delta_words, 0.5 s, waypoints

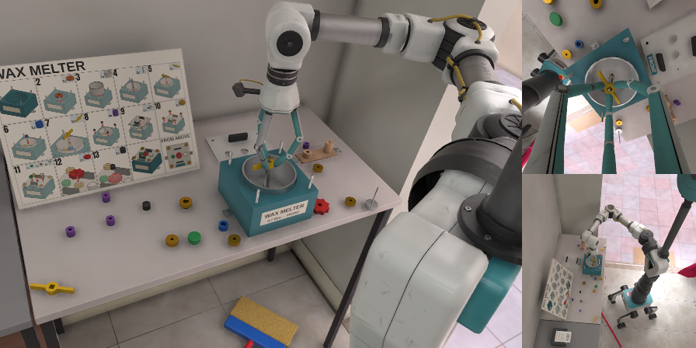R 99 617 790, 3 100 -2, 53 0 85, 17, tips 0 -14 199, 14 8 199, -12 7 199. Base. Camera 753, 8 64 77, 99 -13 0

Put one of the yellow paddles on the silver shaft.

R right 5 down 63 away 5 close 15t500507498i489494496m509494497 B500500500
